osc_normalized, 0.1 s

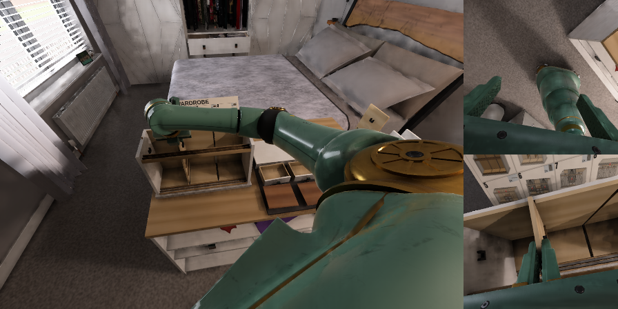R 597 -252 1040, 46 -30 -84, -56 -83 -1, 6. L 390 269 1133, 0 0 -100, 0 -100 0, 110. Base. Head -43 46. Camera 94 -55 1481, 51 -47 -72, -68 -73 0

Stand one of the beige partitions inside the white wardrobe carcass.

[-0.001, 0.000, -0.011, 0.000, 0.000, 0.000, 1.00, 0.000, 0.000, 0.000, 0.000, 0.000, 0.000, -1.00, 0.000, 0.000, 0.000, 0.000, 0.000]
